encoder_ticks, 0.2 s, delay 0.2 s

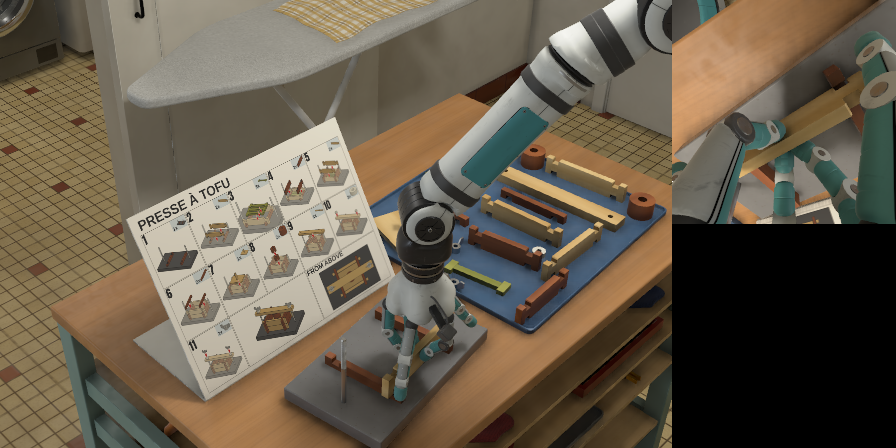R joints -38 57 84 0 38 41, 533 374 71, 0 0 -100, 100 -5 0, 8, tips 0 -12 146, 90 -29 145, 7 10 145, -7 10 145, -99 -33 141. Torso joints 888. Base. Camera 15 1333 1086, 46 -67 -59, -82 -57 -1
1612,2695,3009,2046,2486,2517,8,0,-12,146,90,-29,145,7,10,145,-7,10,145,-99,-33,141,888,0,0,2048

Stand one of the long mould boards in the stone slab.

1613,2711,3002,2046,2477,2516,0,0,7,133,89,-29,145,1,-5,135,-2,-6,136,-101,-33,139,888,0,0,2048
